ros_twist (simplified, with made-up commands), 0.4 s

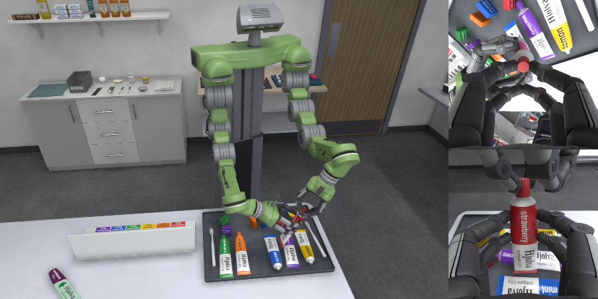R 597 -124 147, 27 84 -47, 95 -31 -1, 29, tips 18 -22 146, 18 24 146, -18 27 146, -18 -24 146. L 619 -107 206, -12 -41 -91, 80 50 -33, 11, tips 18 13 146, 18 -14 146, -18 -6 143, -18 5 143. Base. Camera 1247 -691 1005, -77 34 -55, 41 91 -1

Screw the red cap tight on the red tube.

right_twist: {linear: {x: 0.000, y: 0.000, z: 0.000}, angular: {x: 0.00, y: 0.00, z: 0.00}}
right_gripper: {position: 0.015}
right_thumb: {thumb_x: 0.000, thumb_y: 0.000, thumb_z: 0.000}
right_index: {index_x: 0.000, index_y: 0.000, index_z: 0.000}
right_middle: {middle_x: 0.000, middle_y: 0.000, middle_z: 0.000}
right_ring: {ring_x: 0.000, ring_y: 0.000, ring_z: 0.000}
left_twist: {linear: {x: -0.035, y: -0.003, z: 0.006}, angular: {x: -0.29, y: -0.87, z: -1.96}}
left_gripper: {position: 0.000}
left_thumb: {thumb_x: 0.000, thumb_y: 0.000, thumb_z: 0.000}
left_index: {index_x: 0.000, index_y: 0.000, index_z: 0.000}
left_middle: {middle_x: 0.000, middle_y: 0.000, middle_z: 0.000}
left_ring: {ring_x: 0.000, ring_y: 0.000, ring_z: 0.000}
cmd_vel: {linear: {x: 0.000, y: 0.000}, angular: {z: 0.000}}
